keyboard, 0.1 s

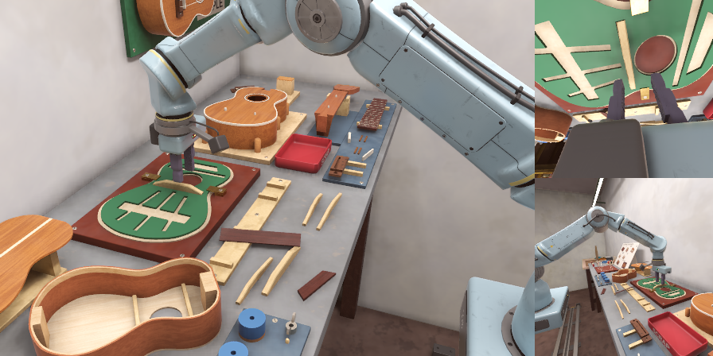R -151 426 778, 0 100 2, 33 -2 94, 34. Base. Camera 488, 1 49 87, 100 -2 0

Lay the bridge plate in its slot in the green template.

> d15 r1 s14 i1 q1
